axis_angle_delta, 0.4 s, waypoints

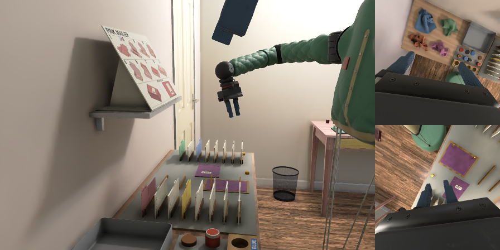R 506 -368 328, -23 12 -97, 80 59 -12, 30. L 586 761 604, 36 2 -93, 4 -100 0, 110. Base. Camera 599 1050 573, 9 -97 -21, -100 -9 -1

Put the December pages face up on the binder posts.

right position: -3.0 -12.8 -7.7; rotation: 0.46 -0.03 -0.89 21.2
left position: 0.0 0.0 0.0; rotation: 0.37 0.91 0.20 0.1
base: 0.0 0.0 0.0
